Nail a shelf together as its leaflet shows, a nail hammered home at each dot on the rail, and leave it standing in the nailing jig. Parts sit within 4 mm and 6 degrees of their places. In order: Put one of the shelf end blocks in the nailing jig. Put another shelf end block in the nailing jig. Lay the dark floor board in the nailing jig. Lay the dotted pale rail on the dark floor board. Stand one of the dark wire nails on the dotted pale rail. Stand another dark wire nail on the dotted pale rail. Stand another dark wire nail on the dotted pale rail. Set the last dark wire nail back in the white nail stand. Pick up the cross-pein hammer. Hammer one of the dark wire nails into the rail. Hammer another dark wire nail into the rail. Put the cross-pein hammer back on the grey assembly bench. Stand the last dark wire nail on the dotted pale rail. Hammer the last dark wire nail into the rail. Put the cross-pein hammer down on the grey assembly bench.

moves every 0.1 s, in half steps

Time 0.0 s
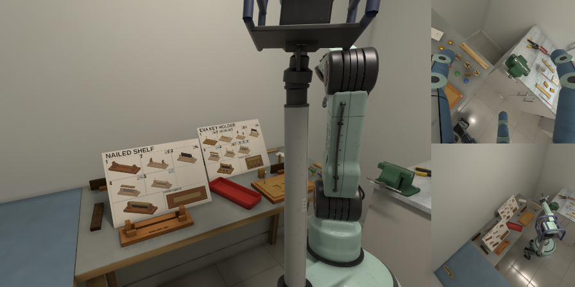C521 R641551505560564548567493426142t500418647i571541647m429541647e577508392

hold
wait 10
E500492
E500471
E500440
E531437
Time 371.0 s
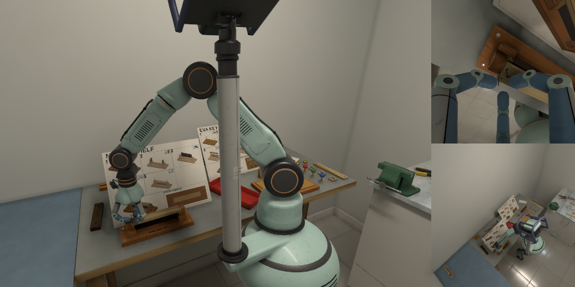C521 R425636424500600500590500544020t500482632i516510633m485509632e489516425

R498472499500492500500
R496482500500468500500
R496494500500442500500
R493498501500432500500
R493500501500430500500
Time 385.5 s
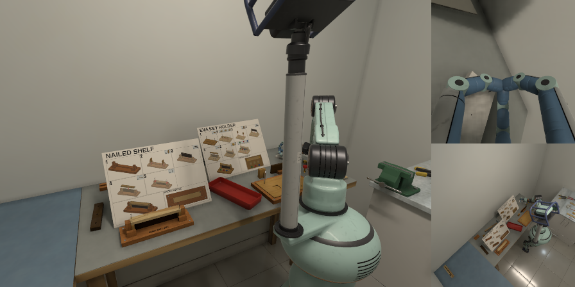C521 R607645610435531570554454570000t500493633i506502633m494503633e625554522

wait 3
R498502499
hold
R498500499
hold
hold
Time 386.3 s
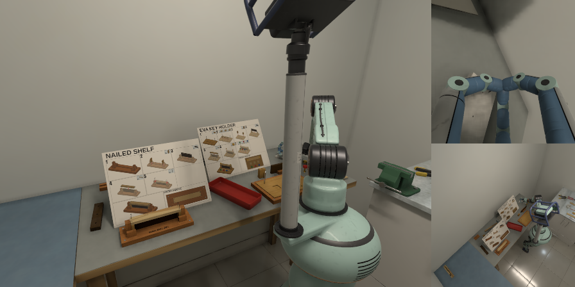C521 R607645609435531570554454571000t500493633i506502633m494503633e625554522

hold
R498506499
R498510499
R498512499
R499510497
R499506497
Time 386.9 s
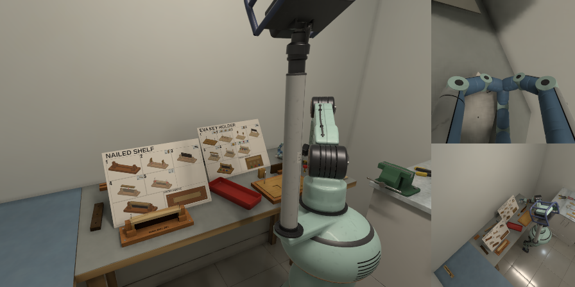C521 R606647609435531570554454571000t500493633i506502633m494503633e625556522

hold
hold
R501502503
R500504504
hold
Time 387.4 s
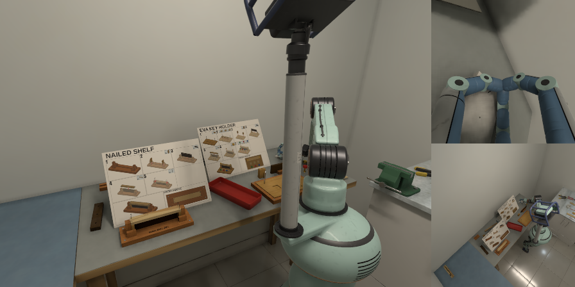C521 R606648609435531570554454571000t500493633i506502633m494503633e625557523

R499500502
hold
hold
hold
R502502501
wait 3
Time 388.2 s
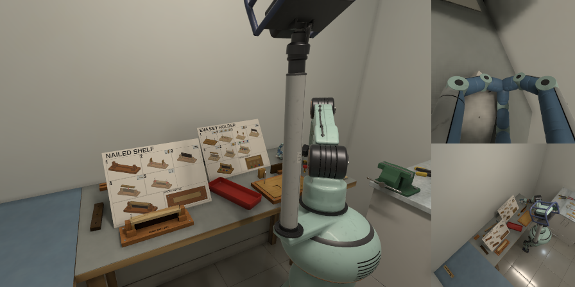C521 R606649610435531570554454571000t500493633i506502633m494503633e625557523

hold
hold
hold
R500498500i495499497m504498497
hold
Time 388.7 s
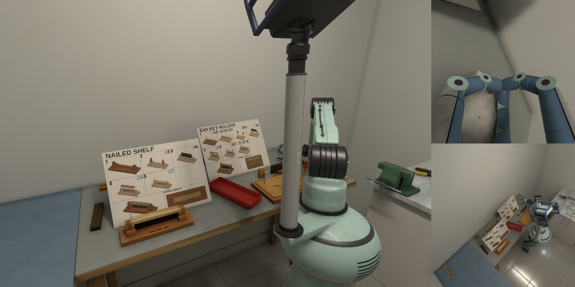C521 R606648610435531570554454571000t500493633i507502634m494504633e625557523

R496498498
R494500498
hold
hold
Rm503497497
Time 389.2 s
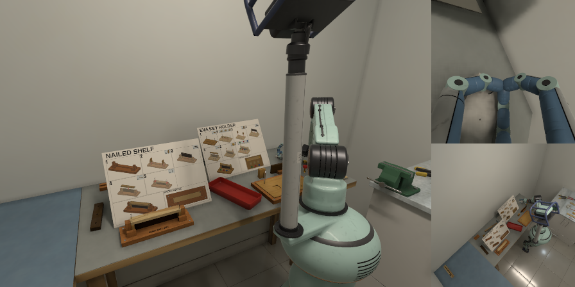C521 R606648609435531570554454571000t500493633i506503634m495504633e625557523

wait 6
R498502499
hold
hold
hold
hold
R502502501
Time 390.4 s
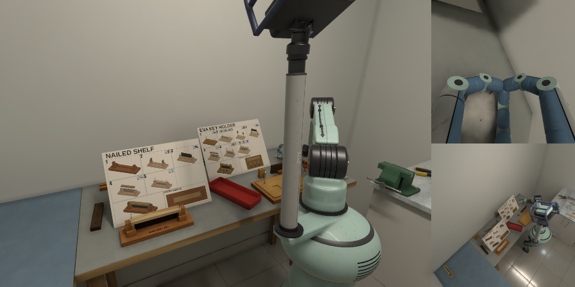C521 R605649609435531570554454571000t500493633i506504633m495504633e625557523

hold
hold
hold
hold
R501502498
Rt500502499i496498497m502498498
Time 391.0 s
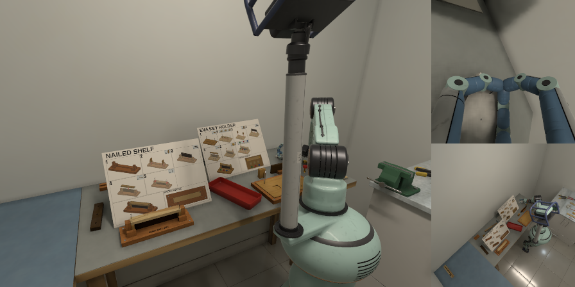C521 R606649609435531570554454571000t500493633i506504633m495504633e625557523

R500502500i496498498
Ri497498498
hold
Rm502499499
hold
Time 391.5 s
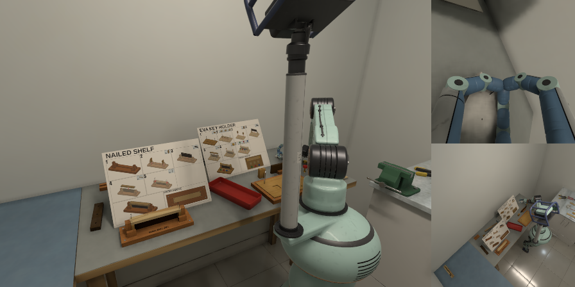C521 R606649609435531570554454571000t500493633i507503634m494504633e625557523

hold
R498500504
R496500505m502499499
Rt500501499
hold
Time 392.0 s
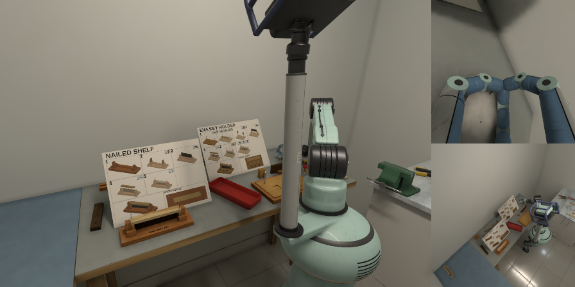C521 R605649610435531570554454571000t500493633i507503634m494504633e625557523

hold
hold
hold
R502500501
hold
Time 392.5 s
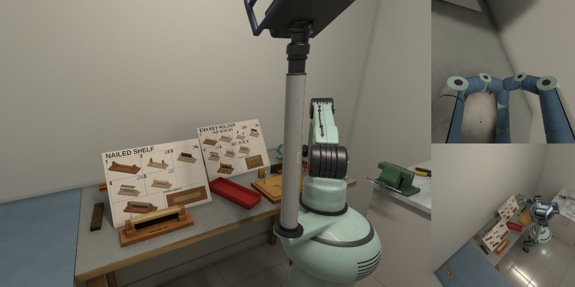C521 R605649610435531570554454571000t500492633i507503634m494503633e625557523

hold
hold
R502500501
hold
hold
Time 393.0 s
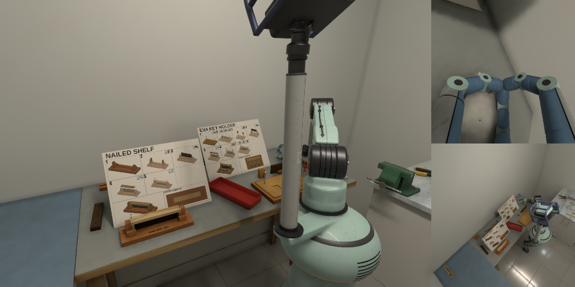C521 R606649610435531570554454571000t500492633i507503634m494503633e625558523

hold
R501500503
hold
hold
hold
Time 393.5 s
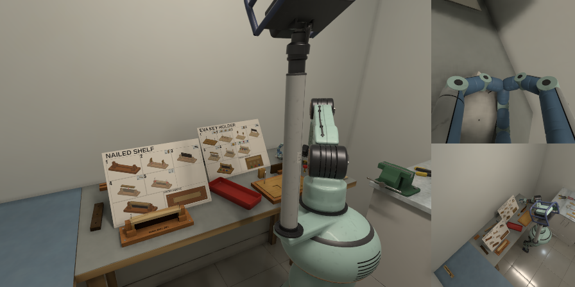C521 R606649610435531570554454571000t500492633i507503634m494503633e625558523

hold
hold
R502502501
hold
R500500500
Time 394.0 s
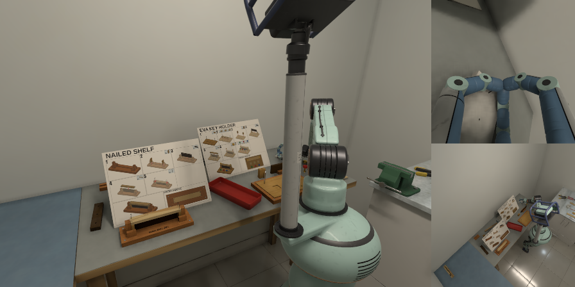C521 R606649610435531570554454571000t500492633i507503634m494503633e625558523

hold
hold
hold
hold
R501502498
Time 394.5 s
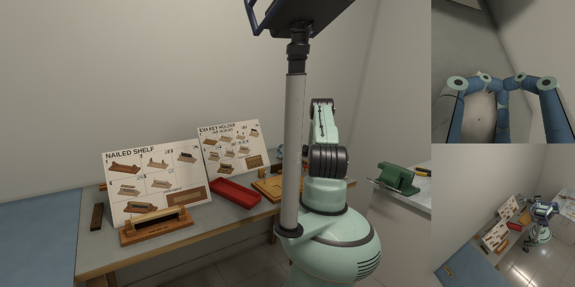C521 R606649610435531570554454571000t500492633i507503634m494503633e625558523

hold
R503500499
hold
hold
hold
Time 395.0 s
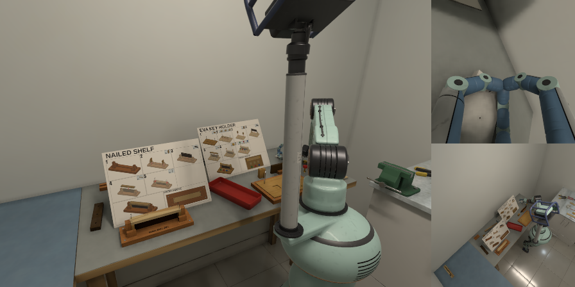C521 R606649610435531570554454571000t500492633i507503634m494503633e625558523

R499500497
R500500496
R502500494
R502500494
R502500494
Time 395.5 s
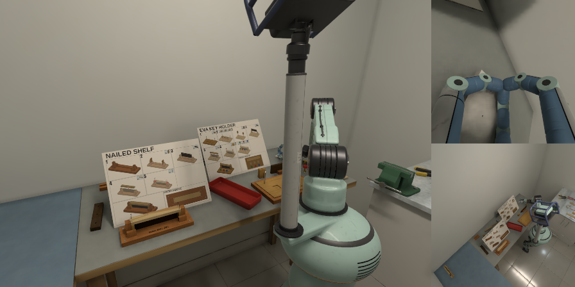C521 R606649609435531570554454571000t500492633i507503634m494504633e626557523

R502500494
hold
hold
hold
R503500499i499499499m501499499
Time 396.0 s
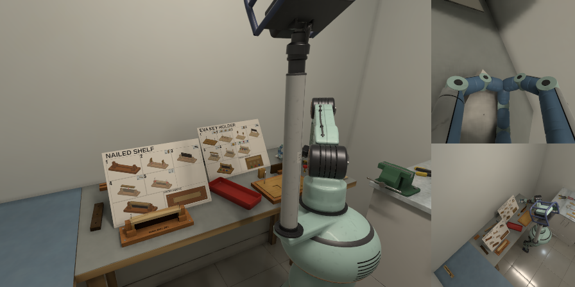C521 R607649608435531570554454571000t500492633i506503634m495504633e626557523

Rt500500501i499500500m501500500
Rt500498500i502501500m498501500
Rt500495500i504502500m496502500
Rt500491500i509505500m492505500
Rt500494500i507504500m492504500
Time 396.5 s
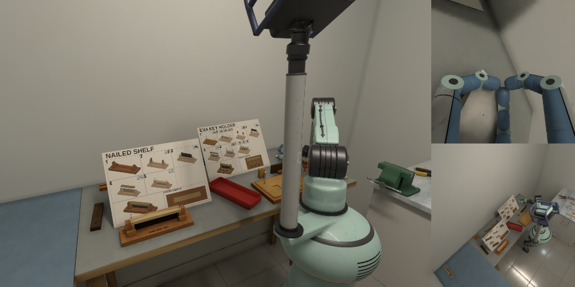C521 R607649608435531570554454571010t500485633i512506634m491507633e626557522

R500500500i504503499m493503499
Ri501501499m494501500
R500500500
R500498500
R500496500t500501500m496500502
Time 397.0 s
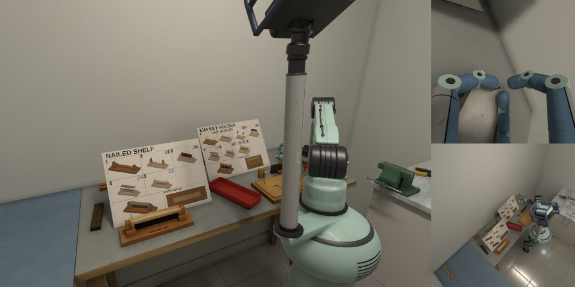C521 R607649608435531570554454571016t500484633i514508633m486509632e626556522

R500496500
R500496500
Rm499499501
R500498500m502499500
Rm503499499
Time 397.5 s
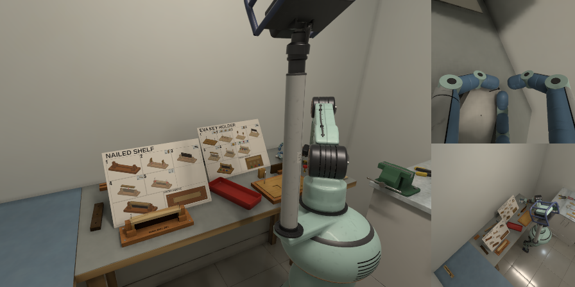C521 R607648608435531570554454571016t500485633i514508633m485508633e626556522

hold
hold
R508494490
R516486483
R518476482
R516466483
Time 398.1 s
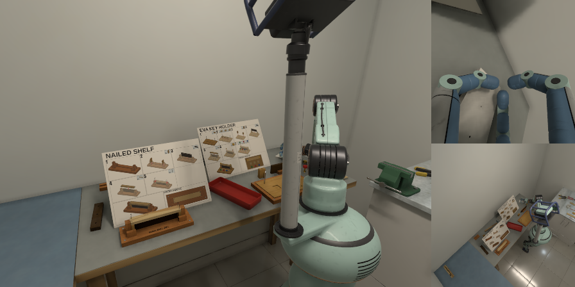C521 R610645605435531570554454570015t500485633i514508633m486508633e627553520

R514452486493502495500
R512450486484504491500
R509460489478506486500
R508472490472510484500
R506480492468510482500
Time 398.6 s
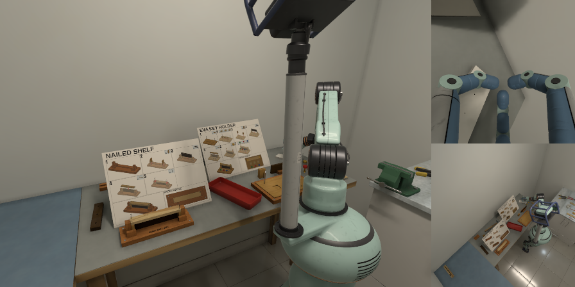C521 R613635602443547567554460574015t500485633i514508633m486508633e624536513

R506480492468510482500
R508482490468510482500
R508480490468510482500
R508480492469510481500
R505480493471510481500
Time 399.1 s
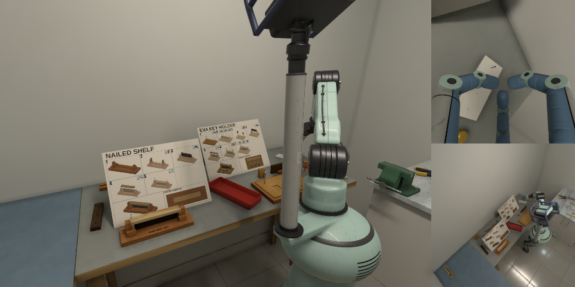C521 R616630599458573554556474579015t500485633i514508633m486508633e616525506

R507480494468512482500
R508482492468512482500
R508482492468510482500
R506484492470510483500
R507486494476510486500
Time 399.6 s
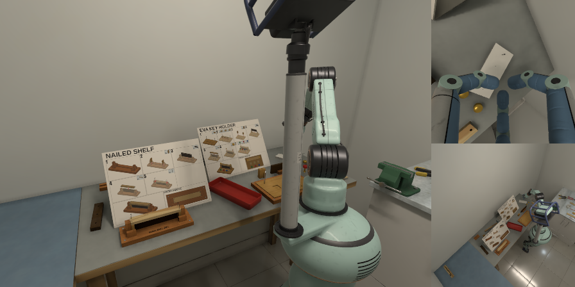C521 R618626596477591534560487579015t500485633i514508633m486508633e611522505

R506490496481508488500
R502496496490504494500
hold
hold
Rt500499500
Rt500492506i506504506m494504506
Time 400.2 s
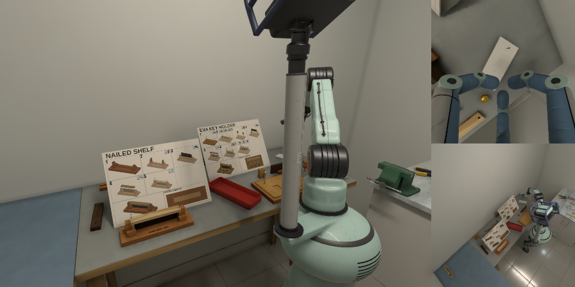C521 R619624595483595526563490577015t500485633i514508633m486508633e609522506

Rt500473514i524514515m476514515
Rt500453515i543525516m457525516
Rt500447507i544525508m456526508
Ri535520499m465520499
Rt500480497
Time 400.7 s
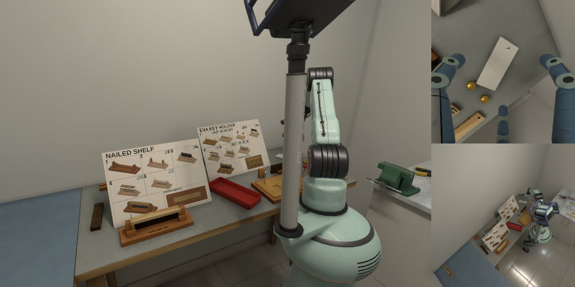C521 R619624595483595526563490577130t500426649i563536649m437536649e609522506

hold
hold
hold
hold
B501495500
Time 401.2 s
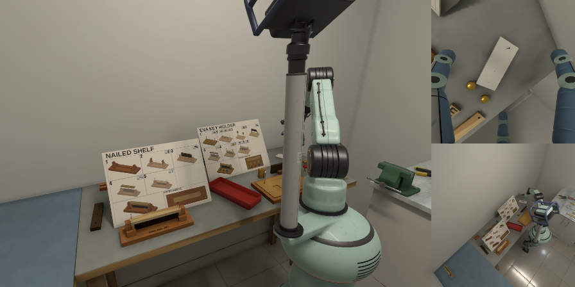C521 R619624595483595526563490577142t500418647i571541647m429541647e609522506

B502487500
B503479500
B503475501
B503476501
B503483500
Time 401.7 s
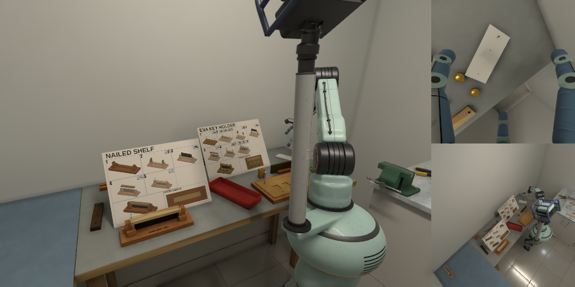C521 R628624601483595526563490577142t500418647i571541647m429541647e618522511

B502492500
R496498498
hold
hold
hold
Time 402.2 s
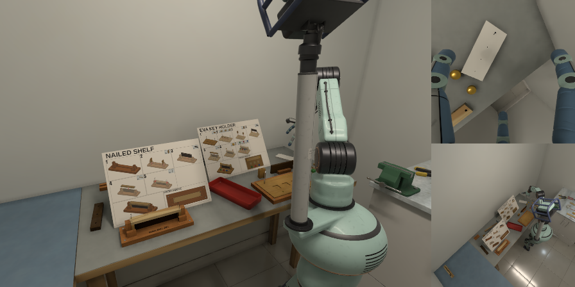C521 R629624602483595526563490577142t500418647i571541647m429541647e619522513

hold
hold
hold
R500478478500486500500t500509500i492495500m508496500
R499452456498470499500t500512500i490494500m510494500
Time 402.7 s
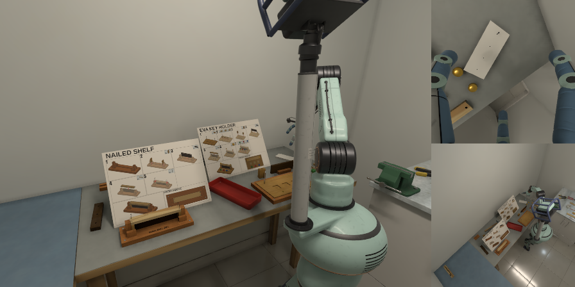C521 R629621599481595525557490582136t500424647i566538648m434538648e619521511

R498432436499456497500t500510499i492495499m509495499
R498424428497450497500t500508499i492496499m508495499
R496418422497446497500t500506499i491495499m509495499
R491418423497444497500t500505500i491495500m510494500
R487420423495442496500t500506500i490494500m511494500
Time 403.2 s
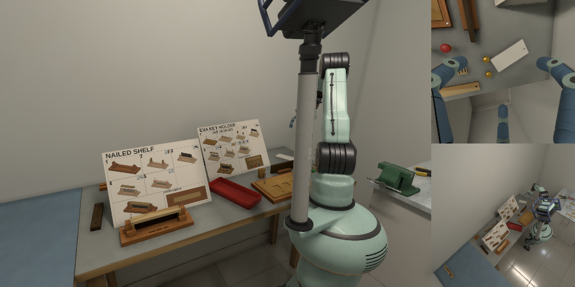C521 R627600579475596513512490599106t500436646i552530647m449529647e618508496

R482418423495442496500t500507500i490494500m511494500
R475420425497442497500t500508500i490494500m511494500
R466420425497438497500t500508500i490494500m510494500
R456424429497438497500t500508500i490494500m510494500
R446426432500438496500t500508500i490494500m509495500
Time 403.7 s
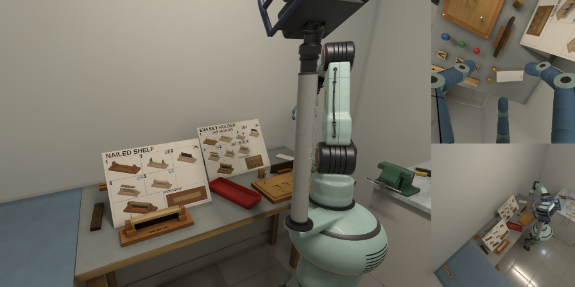C521 R619579559476597498457491590074t500449646i537521647m465520647e611499480

R436430434500438496500t500509500i495498500m504498500
R427434437500438496500t500512500i495498500m504498500
R419442444500440496500t500512500i497498500
R412448452499442497500t500503499i493496498m507496498
R405454458501442498500t500512497i480488493m519489493
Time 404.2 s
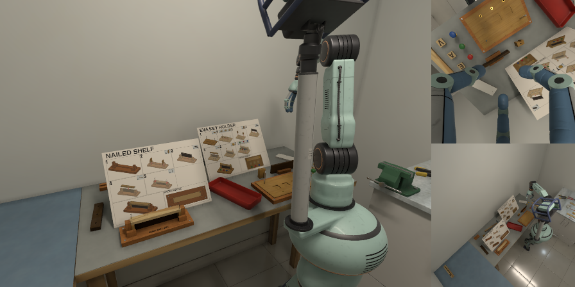C521 R597563543485598488415494552052t500462646i528516646m472516646e605495465

R400460460501442498500t500505500i495497499m505497499
R398466464503446499500t500513498i490494497m510494497
R395470467503446499500t500497502i511506504m489506504
R392478472502448501500i510506503
R389482475502448501500
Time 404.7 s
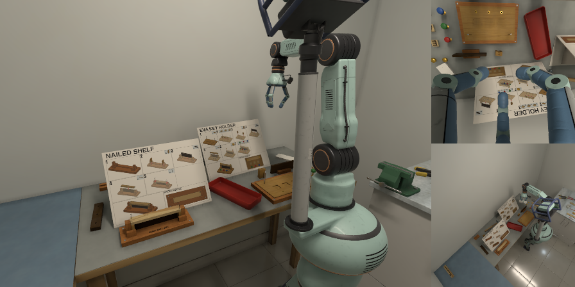C521 R569555534495599485400495504049t500467647i528516646m472516646e602494461

R386488476502448501500
R385492480504448502500t500499500
R384498482504448502500
R396502484502454501500
R436502493501472503500
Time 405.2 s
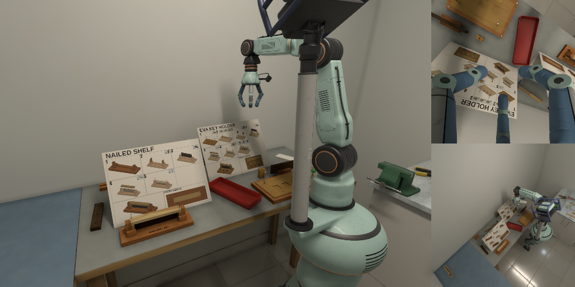C521 R540553529502599487409497459053t500465647i530517647m470517647e593497468

R477502499
R500500500
hold
R500500500500500500500
hold
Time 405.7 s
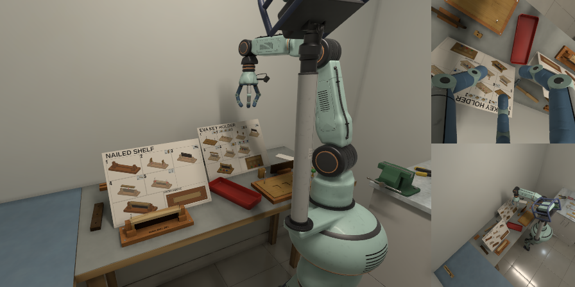C521 R539553529501599487410496457053t500465647i530517647m470517647e592497469

R474504500500488500500
R428508496502466501500
R395516493504452502500
R385524491504448502500
R391530491504448502500
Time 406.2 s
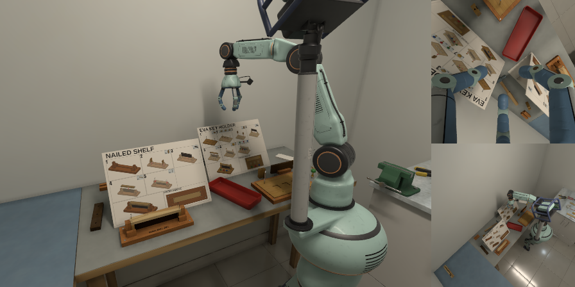C521 R517557528506599491431497428053t500465647i530518647m470517647e580502475

R394536494503444503500
R396544495502444505500
R399552499502444505500
R402560500503442503500
R410566503502442505500
